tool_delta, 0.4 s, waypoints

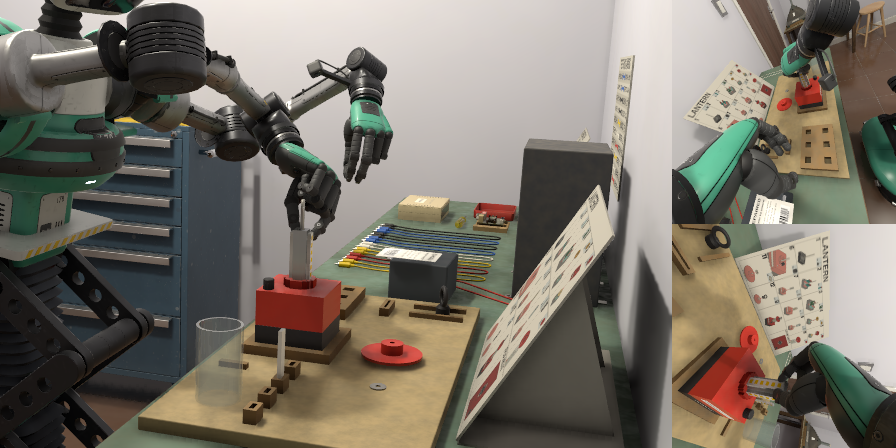R -33 251 1232, -15 76 -63, 97 -2 -25, 2, tips 15 34 124, 16 58 125, 7 44 63, -10 42 56, -22 42 51. L 36 202 1535, -17 99 -5, -23 1 97, 32, tips 15 -23 124, 23 -70 126, 6 -71 126, -10 -40 66, -22 -40 60. Base. Camera 438, 1 19 98, 100 -4 0

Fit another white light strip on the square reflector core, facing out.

R500500500500500500502t500498500i500502500m500500500r500499501l500500500 L500500500t500500500r500500499l500500500 B500500500
